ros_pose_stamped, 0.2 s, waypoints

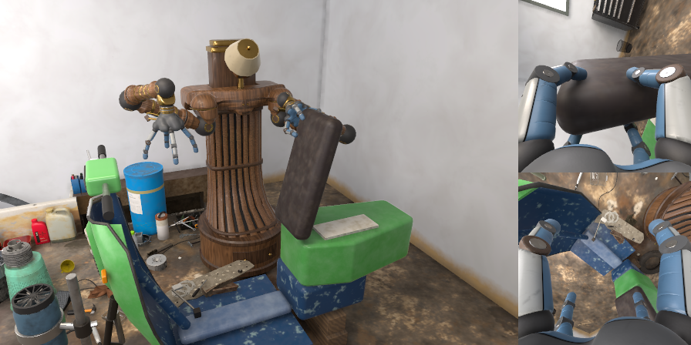R 560 -519 819, -1 0 -100, 1 100 0, 195, tips 0 -110 179, 109 0 179, 0 109 179, -109 0 179. L 701 81 907, 97 -6 -24, -17 -85 -50, 110, tips 0 66 178, 60 5 178, -10 -64 178, -65 -7 178. Camera 2182 -770 1390, -85 35 -39, 38 92 0
right_pose: {position: {x: 0.5596, y: -0.5192, z: 0.8187}, orientation: {x: -0.004, y: -1.000, z: -0.001, w: 0.003}}
right_gripper: {position: 0.1954}
right_thumb: {thumb_x: 0.0000, thumb_y: -0.1096, thumb_z: 0.1789}
right_index: {index_x: 0.1094, index_y: 0.0000, index_z: 0.1790}
right_middle: {middle_x: 0.0000, middle_y: 0.1094, middle_z: 0.1790}
right_ring: {ring_x: -0.1094, ring_y: 0.0000, ring_z: 0.1790}
left_pose: {position: {x: 0.7008, y: 0.0809, z: 0.9072}, orientation: {x: -0.752, y: 0.230, z: -0.601, w: 0.147}}
left_gripper: {position: 0.1102}
left_thumb: {thumb_x: 0.0000, thumb_y: 0.0658, thumb_z: 0.1783}
left_index: {index_x: 0.0600, index_y: 0.0048, index_z: 0.1779}
left_middle: {middle_x: -0.0095, middle_y: -0.0640, middle_z: 0.1782}
left_ring: {ring_x: -0.0654, ring_y: -0.0071, ring_z: 0.1784}

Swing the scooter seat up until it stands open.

right_pose: {position: {x: 0.5594, y: -0.5193, z: 0.8187}, orientation: {x: -0.004, y: -1.000, z: -0.001, w: 0.002}}
left_pose: {position: {x: 0.7018, y: 0.0261, z: 0.9123}, orientation: {x: -0.744, y: 0.264, z: -0.584, w: 0.187}}
left_gripper: {position: 0.0956}
left_thumb: {thumb_x: 0.0000, thumb_y: 0.0455, thumb_z: 0.1742}
left_index: {index_x: 0.0320, index_y: -0.0123, index_z: 0.1699}
left_middle: {middle_x: 0.0015, middle_y: -0.0262, middle_z: 0.1672}
left_ring: {ring_x: -0.0264, ring_y: 0.0079, ring_z: 0.1674}
